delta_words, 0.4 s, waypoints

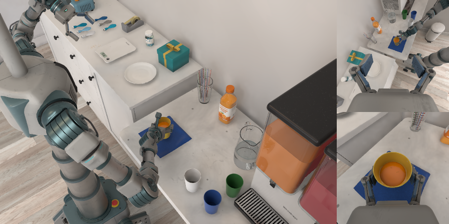R -80 1237 1001, 28 51 81, 95 -3 -31, 70. L -385 760 1142, 71 63 -31, -53 19 -83, 96. Base. Camera 1318, -4 75 66, 100 5 0

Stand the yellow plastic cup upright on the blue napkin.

R down 7 near 1 close 11 L right 0 B500500500
